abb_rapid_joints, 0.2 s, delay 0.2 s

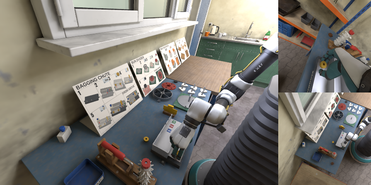R joints -4 17 104 15 -62 3, 428 -313 52, 0 -1 -100, 100 3 0, 29, tips 16 25 124, 25 69 126, 6 70 126, -10 43 56, -22 41 51. Torso joints 451. Base. Camera 798 -217 586, -59 -59 -55, -73 69 4
MoveAbsJ [-4.1,17.1,103.9,15.1,-62.4,2.6], vmax, fine, tool0;
g_MoveTo 29.0;
Set_thumb [16.4,25.5,124.3];
Set_index [25.0,69.2,125.7];
Set_middle [6.1,69.8,125.5];
Set_ring [-9.9,42.8,56.0];
Set_little [-21.9,41.3,50.8];
Set_torso [451.4];
Set_base [0.0,0.0,0.0];

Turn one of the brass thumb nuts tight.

MoveAbsJ [4.3,29.0,95.0,56.0,-73.5,-48.7], vmax, fine, tool0;
g_MoveTo 35.8;
Set_thumb [15.8,21.4,124.2];
Set_index [23.3,72.4,125.8];
Set_middle [6.0,72.6,125.7];
Set_ring [-9.8,41.2,60.8];
Set_little [-21.1,39.4,58.4];
